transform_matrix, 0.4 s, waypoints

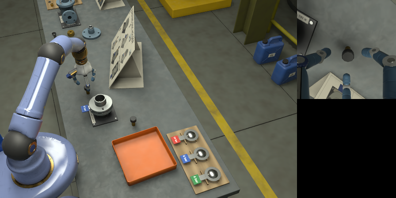R 355 488 78, 0 -1 -100, -3 100 -1, 72, tips 0 -45 146, 38 22 147, -38 22 147. Base. Camera 284 -742 1222, 22 65 -73, 95 -32 0
matrix: -0.999 -0.032 0.004 0.355 -0.032 0.999 -0.010 0.488 -0.004 -0.010 -1.000 0.078; gripper: 0.072; thumb: 0.000 -0.045 0.146; index: 0.038 0.022 0.147; middle: -0.038 0.022 0.147
base: 0.000 0.000 0.000

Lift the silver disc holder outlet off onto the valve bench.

matrix: -0.689 0.724 -0.002 0.365 0.724 0.689 -0.009 0.447 -0.005 -0.007 -1.000 0.125; gripper: 0.074; index: 0.039 0.023 0.147; middle: -0.039 0.023 0.147
